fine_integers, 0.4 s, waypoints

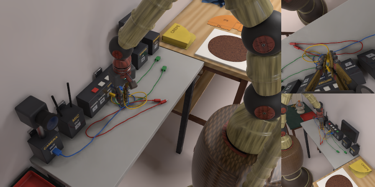R 524 68 99, 7 -5 -100, 40 91 -2, 11. Base. Camera 49 683 910, 38 -60 -71, -85 -53 0
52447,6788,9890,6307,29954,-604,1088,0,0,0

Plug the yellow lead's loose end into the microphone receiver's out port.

55307,22647,6102,239,30590,-178,6,1,1,0
